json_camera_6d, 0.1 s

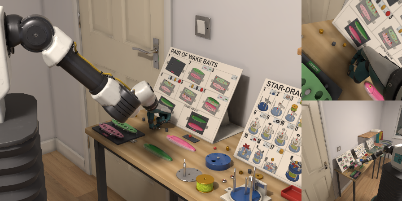R 26 114 1937, 2 93 38, 60 -31 73, 0, tips 18 36 105, 19 54 107, 7 43 70, -10 40 62, -21 39 56. Base. Camera 837, -2 -93 -38
{"arm": {"position": [0.026, 0.114, 1.937], "rotation": [-0.796, -0.216, 0.565, 0.605, -0.311, 0.733], "gripper": 0.000, "thumb": [0.018, 0.036, 0.105], "index": [0.019, 0.054, 0.107], "middle": [0.007, 0.043, 0.070], "ring": [-0.010, 0.040, 0.062], "little": [-0.021, 0.039, 0.056]}, "base": [0.000, 0.000, 0.000]}

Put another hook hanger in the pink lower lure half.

{"arm": {"position": [0.025, 0.111, 1.935], "rotation": [-0.796, -0.216, 0.565, 0.605, -0.311, 0.733], "gripper": 0.000, "thumb": [0.018, 0.037, 0.105], "index": [0.019, 0.053, 0.107], "middle": [0.007, 0.043, 0.069], "ring": [-0.010, 0.040, 0.061], "little": [-0.021, 0.040, 0.055]}, "base": [0.000, 0.000, 0.000]}
